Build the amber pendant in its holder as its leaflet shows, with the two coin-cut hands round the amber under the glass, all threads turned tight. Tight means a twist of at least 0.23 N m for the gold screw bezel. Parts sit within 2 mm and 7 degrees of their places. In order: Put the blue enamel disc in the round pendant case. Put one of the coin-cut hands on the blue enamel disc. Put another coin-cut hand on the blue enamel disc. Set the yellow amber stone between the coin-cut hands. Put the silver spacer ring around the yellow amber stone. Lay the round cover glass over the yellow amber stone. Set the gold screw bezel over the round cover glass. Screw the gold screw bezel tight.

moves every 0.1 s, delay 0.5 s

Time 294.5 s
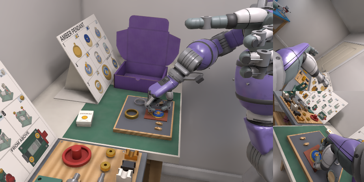C529 R526628444495600498406495466014t518527607i517567608m507544574r490540566e597582514 L528520327406502465465503594096t515512623i521394624m504394625r487393622e580593350

R474497533501493498500
R468503540501491497500
R470507537501491497500
R478513526501493498500
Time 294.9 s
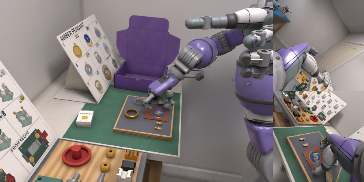C529 R526625445495600498406495466030t516516607i516578608m507544574r490540566e597580515 L528520327406502465465503594096t515512623i521394624m504394625r487393622e580593350

R488518515501495499500
R496514505
hold
hold
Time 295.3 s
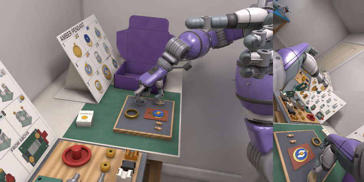C529 R516623457498600499409498458030t516516607i516578608m507544574r490540566e594574518 L528520327406502465465503594096t515512623i521394624m504394625r487393622e580593350

hold
hold
hold
hold
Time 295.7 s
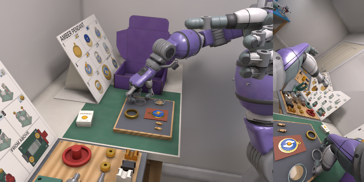C529 R509628464501600500413500451030t516516607i516578608m507544574r490540566e592573517 L527520327406502465465503594096t515512623i521394624m504394625r487393622e580593350

R500504500
R500508500
R500509499
R500507500
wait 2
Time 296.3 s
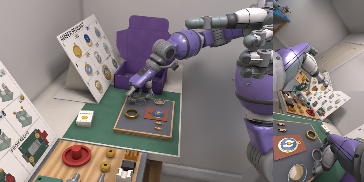C529 R509629464500600500413500451030t516516607i516578608m507544574r490540566e592573517 L528520327406502465465503594096t515512623i521394624m504394625r487393622e580593350

hold
Rt501505500i501495500
hold
Ri501495500
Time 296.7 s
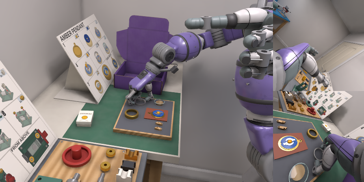C529 R510632464500600500413500451030t516516607i516578608m507544574r490540566e592574517 L527520327406502465465503594096t515512623i521394624m504394625r487393622e580593350

Rt500500499i500499499
Rt499503499i500496499m500500497r500500498
Rr500500497
Rt500504499m500500497
Rt501504499i501496499m500500497r500500497
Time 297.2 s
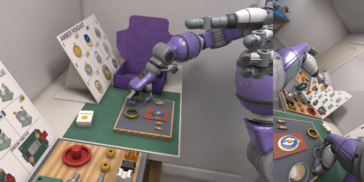C529 R510632464500600500413500451026t517518607i517575608m507544574r490540566e592574517 L528520327406502465465503594096t515512623i521394624m504394625r487393622e580593350

Rm500500497r500500497
Rm500500497
Rm500500497r500501497
hold
R500498500m500501497r500501498
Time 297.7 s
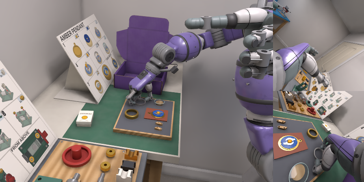C529 R510632464500600500413500451026t516518607i516575608m507544571r490540563e592574517 L528520327406502465465503594096t515512623i521394624m504394625r487393622e580593350

R500497500
R500495500
R500491500
R500485500
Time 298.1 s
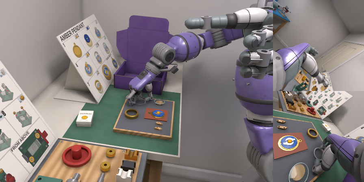C529 R510632464500600500413500451026t516519606i517575608m507544567r490541559e592574517 L528520327406502465465503594096t515512623i521394624m504394625r487393622e580593350

R504481495e500491506
R512481486500501500500
R520485476500502500500
R526493469500503500500
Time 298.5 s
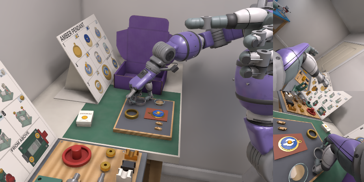C529 R510630464500600500413500451026t516519606i517575608m507545564r490541558e592574517 L527520327406502465465503594096t515512623i521394624m504394625r487393622e580593350

R527500467500503500500
R527506468500504500500
R522511474
R514517483499502499500
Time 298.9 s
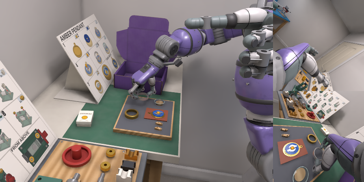C529 R513623460500600500412500452026t516519606i517575608m507545564r490541558e592571519 L527520327406502465465503594096t515512623i521394624m504394625r487393622e580593350

R506516493
R502509498
R500502500
hold
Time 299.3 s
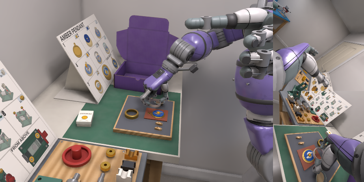C529 R524623447500600500410500456026t516519606i517575608m507545564r490541558e594575517 L527520327406502465465503594096t515512623i521394624m504394625r487393622e580593350

hold
hold
hold
hold
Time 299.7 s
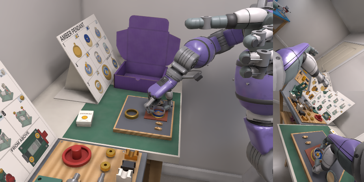C529 R527628444501600499409500457026t516519606i517575608m507545564r490541558e595579515 L528520327406502465465503594096t515512623i521394624m504394625r487393622e580593350

R500502500
R500504500
R500504500
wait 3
R500500500
R500501500
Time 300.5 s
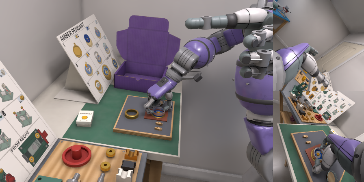C529 R527629445501600499410500457026t516519606i517575608m507545564r490541558e595579515 L527520327406502465465503594096t515512623i521394624m504394625r487393622e580593350

R500502500
R500503500
hold
hold
R500500500
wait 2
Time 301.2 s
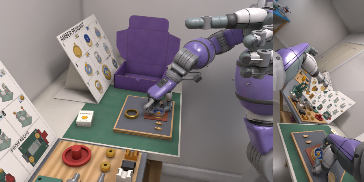C529 R527630445501600499410500457026t516519606i517575608m507545564r490541558e595580514 L528520327406502465465503594096t515512623i521394624m504394625r487393622e580593350

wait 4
R500500499
R499501498
hold
R498501501
hold
R499501502
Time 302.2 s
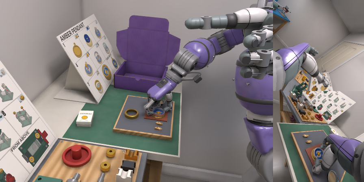C529 R527630445501600499410500457026t516519606i517575608m507545564r490541558e595580514 L528520327406502465465503594096t515512623i521394624m504394625r487393622e580593350

R500501502
R501501502
R502500501
R502501501
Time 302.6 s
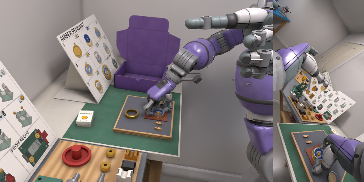C529 R526630444501600499410500457026t517519606i517575608m507545564r490541558e595580514 L528520327406502465465503594096t515512623i521394624m504394625r487393622e580593350

R502501500
hold
R502501499
R502501498
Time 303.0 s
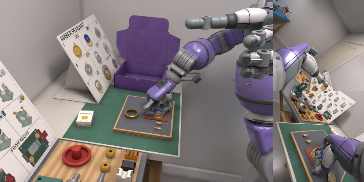C529 R526630445501600499410500457026t517519606i517575608m507545564r490541558e595580514 L527520327406502465465503594096t515512623i521394624m504394625r487393622e580593350

R501502498
R500502498
R500501499
R500501500
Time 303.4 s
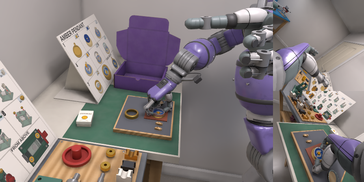C529 R527631445500600499409500458026t517519606i517575608m507545564r490541558e596580514 L527520326406502465465503594096t515512623i521394624m504394625r487393622e580593350

R499501501
hold
R500501500
hold
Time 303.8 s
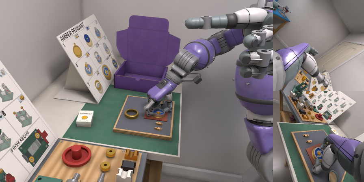C529 R527631444500600499409500458026t516519606i517575607m507545564r490541558e596580514 L528520327406502465465503594096t515512623i521394624m504394625r487393622e580593350

R500500500t501502500i500496499r500501499
Rt500501500i500499500r500501500
Rt500499500i500501500r500499500
Rt499499500r500499501
Rt499498500i500502500
hold
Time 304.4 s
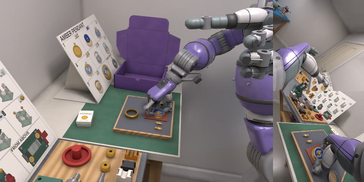C529 R526631445500600499409500457026t517519606i517575607m507545564r490541558e596580514 L528520327406502465465503594096t515512623i521394624m504394625r487393622e580593350

Rt500498500
R500499500m500500502r500500501
R500498500t500499500m500499505r500499504
R500496500m500499507r500499506
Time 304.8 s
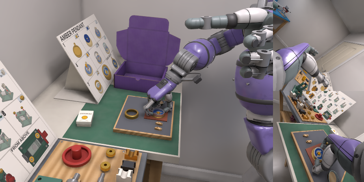C529 R526631445501600499410500457028t517518606i517577607m507545564r490541558e596580514 L528520327406502465465503594096t515512623i521394624m504394625r487393622e580593350

R500495500m500499507r500499505
Rr500500504
hold
Rm500500501
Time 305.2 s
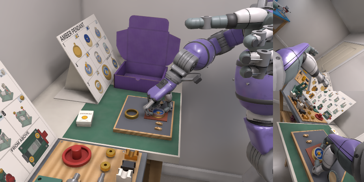C529 R526631445501600499410500457030t516516607i516578607m507545565r490541559e596580514 L528520327406502465465503594096t515512623i521394624m504394625r487393622e580593350

hold
hold
R500498500
R500497500
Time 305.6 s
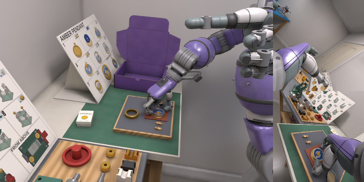C529 R526629445501600499410500457030t516516607i516578607m507543573r490540565e595580514 L528520327406502465465503594096t515512623i521394624m504394625r487393622e580593350

R500496500
R500494500
R500488502
R501483506
R503486520501499501500
R505493534501497501500
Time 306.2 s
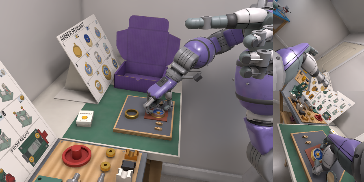C529 R526628445501600499410500457030t516516607i516578607m507543574r490540566e595579515 L528520327406502465465503594096t515512623i521394624m504394625r487393622e580593350

R507501543500496500500
R507506543500495500500
R505512530500496500500
R503516516
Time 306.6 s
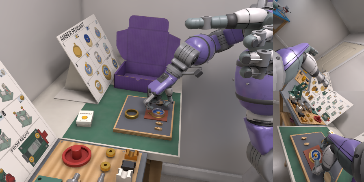C529 R527624446500600499410500457030t516516607i516578607m507543574r490540566e595577516 L527520327406502465465503594096t515512623i521394624m504394625r487393622e580593350

R501513506
hold
hold
hold
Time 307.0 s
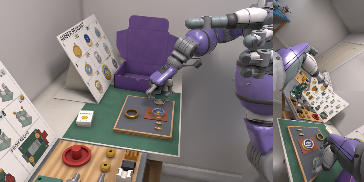C529 R529623461499600500412499453030t516516607i516578607m507543574r490540566e603569526 L528520327406502465465503594096t515512623i521394624m504394625r487393622e580593350

hold
hold
hold
R499503500
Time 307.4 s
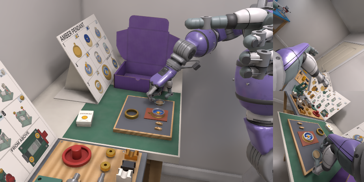C529 R529628466500600500413500451030t516516607i516578607m507543574r490540566e606568527 L527520327406502465465503594096t515512623i521394624m504394625r487393622e580593350

R498505500
R499506499
R499505499
R500503500
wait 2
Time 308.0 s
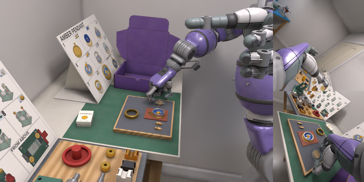C529 R529629466500600500413500451030t516516607i516578607m507543574r490540566e605568527 L528520327406502465465503594096t515512623i521394624m504394625r487393622e580593350

hold
Rt500505499i500495500
hold
Ri500495500
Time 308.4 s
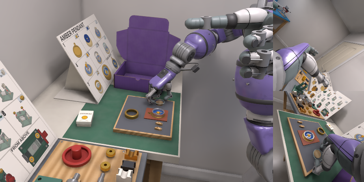C529 R529630466500600500413500451030t516516607i516578607m507543574r490540566e605569527 L527520327406502465465503594096t515512623i521394624m504394625r487393622e580593350

Rt501503500i501495500
Ri501495500
Rt500498500i500499500
Rt500501499i500498499m500500499r500500498
Rm500500497r500500497
Rt500503500i500497499
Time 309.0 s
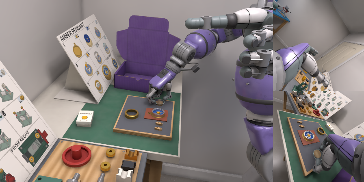C529 R529630466500600500413500451023t516520606i517573607m507543574r490540566e605569527 L528520327406502465465503594096t515512623i521394624m504394625r487393622e580593350

Rm500500497r500500497
Ri501496499m500500497r500500497
Rm500500497
hold
Rt500503499m500501498r500501499
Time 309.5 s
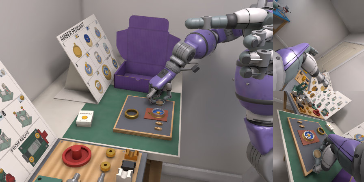C529 R529630466500600500413500451023t517520606i517572608m507543573r490540564e605569527 L527520327406502465465503594096t515512623i521394624m504394625r487393622e580593350

R500498500
R500497500
R500495500
R500491500
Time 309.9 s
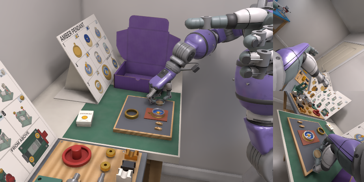C529 R529630466500600500413500451022t516520607i517572608m507543569r490540561e605569527 L528520327406502465465503594096t515512623i521394624m504394625r487393622e580593350

R500483499
R498481490
R496486475500502500500
R494493461500503500500
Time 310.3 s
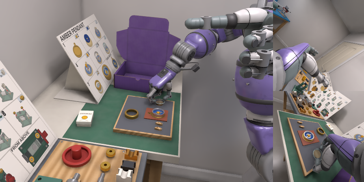C529 R529629466500600500413500451023t516520607i517572608m507544567r490541560e605569527 L527520327406502465465503594096t515512623i521394624m504394625r487393622e580593350

R493499455500504500500e475522474
R495506462500504500500
R497512474500503500500
R499514487500502500500
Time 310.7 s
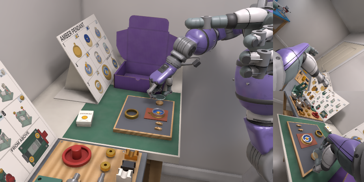C529 R529624464499600500413500451023t516520607i517572608m507544567r490541560e604567527 L528520327406502465465503594096t515512623i521394624m504394625r487393622e580593350

R499508496
hold
R500500500
hold
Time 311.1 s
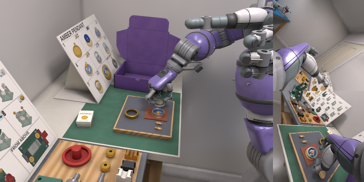C529 R526623448499600500410499456023t516520607i517572608m507544567r490541560e596576518 L527520326406502465465503594096t515512623i521394624m504394625r487393622e580592350

hold
hold
hold
R501501500
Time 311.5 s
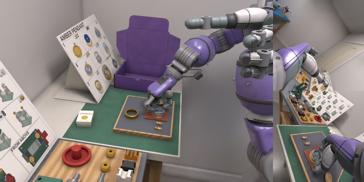C529 R526626445500600500409500457023t516520607i517572608m507544567r490541560e595579515 L528520327406502465465503594096t515512623i521394624m504394625r487393622e580593350

R501503500
R502504500
hold
R500501501
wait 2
Rt500502499i500498499
Rt500501500i500499500
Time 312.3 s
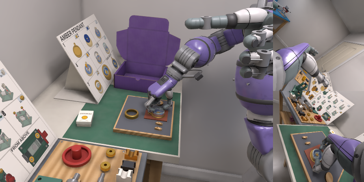C529 R527627445500600500409500457023t516520607i517572608m507544567r490541560e595579515 L528520327406502465465503594096t515512623i521394624m504394625r487393622e580593350

Rt500499500i500501500
Rt500498500i500502500
Rt500497500i500503500
Rt499496500i499505500m500499503r500499503
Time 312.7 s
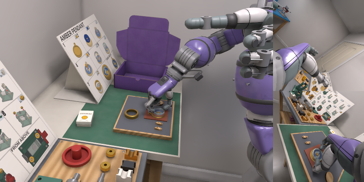C529 R527628445499600500410499457023t516520607i517572608m507544567r490541560e595579515 L527520327406502465465503594096t515512623i521394624m504394625r487393622e580593350

Rm500499505r500499504
Rt500499500m500500506r500499505
R500500499m500500504
R499500499r500500502
